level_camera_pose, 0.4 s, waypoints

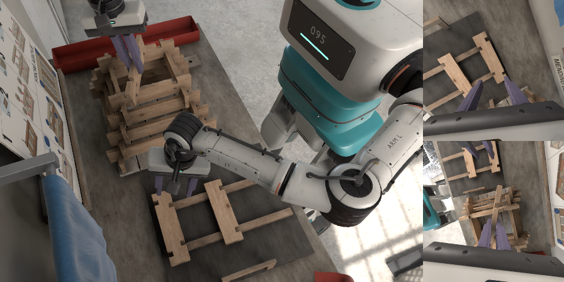R -183 604 605, 13 99 -1, -99 13 2, 11. L -87 776 355, -16 99 0, -99 -16 -1, 62. Base. Camera 1709, 1 84 54, 100 -1 0
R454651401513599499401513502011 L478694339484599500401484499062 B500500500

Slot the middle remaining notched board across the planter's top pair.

R442652408502600500405502468000 L472707333499600500405499469062
